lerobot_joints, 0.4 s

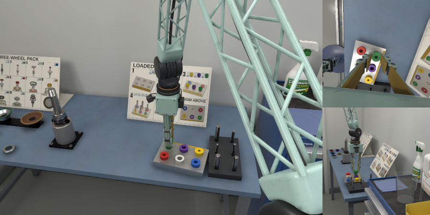R joints 63 48 116 -1 16 -61, 344 -608 85, -1 0 -100, 0 -100 0, 36. Torso joints 232. Base. Camera 216 220 816, 16 -81 -56, -98 -17 -2
{"j1.pos": 62.5, "j2.pos": 47.9, "j3.pos": 116.1, "j4.pos": -1.4, "j5.pos": 16.3, "j6.pos": -61.3, "grip.pos": 21, "t1.pos": 232.4, "forward.pos": 0.0, "left.pos": 0.0, "turn_left.pos": 0.0}

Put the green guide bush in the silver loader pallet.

{"j1.pos": 62.5, "j2.pos": 48.8, "j3.pos": 116.0, "j4.pos": -1.4, "j5.pos": 15.4, "j6.pos": -61.3, "grip.pos": 15, "t1.pos": 232.3, "forward.pos": -0.1, "left.pos": 0.0, "turn_left.pos": 0.0}
